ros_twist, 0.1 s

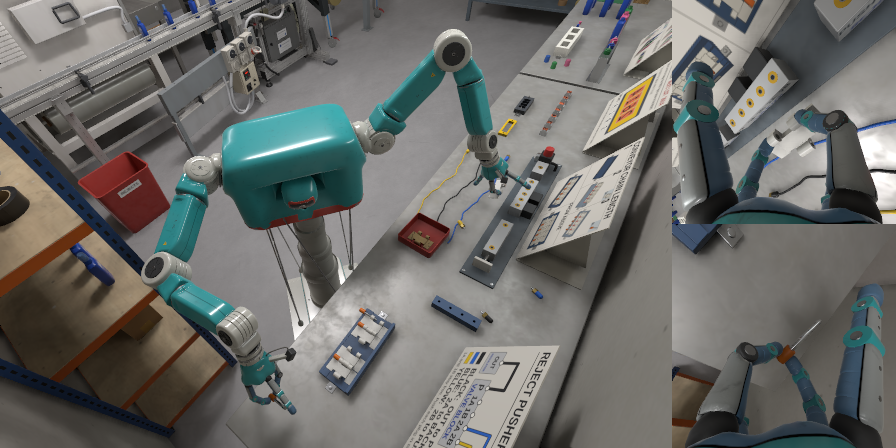R 648 -183 96, 47 8 -88, 57 -79 23, 9, tips 0 -11 123, 90 0 114, 0 11 123, -88 0 115. L 180 677 96, 18 44 -88, 66 -72 -22, 36, tips 0 25 123, 88 0 115, 0 -24 124, -92 0 112. Camera 926 14 995, -64 7 -76, 22 97 -11

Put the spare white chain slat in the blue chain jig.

right_twist: {linear: {x: 0.000, y: 0.000, z: 0.000}, angular: {x: 0.00, y: 0.00, z: 0.00}}
right_gripper: {position: 0.000}
right_thumb: {thumb_x: 0.000, thumb_y: 0.000, thumb_z: 0.000}
right_index: {index_x: 0.000, index_y: 0.000, index_z: 0.000}
right_middle: {middle_x: 0.000, middle_y: 0.000, middle_z: 0.000}
right_ring: {ring_x: 0.000, ring_y: 0.000, ring_z: 0.000}
left_twist: {linear: {x: 0.165, y: -0.175, z: 0.020}, angular: {x: -0.18, y: -0.44, z: 0.35}}
left_gripper: {position: 0.020}
left_thumb: {thumb_x: 0.000, thumb_y: 0.000, thumb_z: 0.000}
left_index: {index_x: 0.000, index_y: 0.000, index_z: 0.000}
left_middle: {middle_x: 0.000, middle_y: 0.000, middle_z: 0.000}
left_ring: {ring_x: 0.000, ring_y: 0.000, ring_z: 0.000}
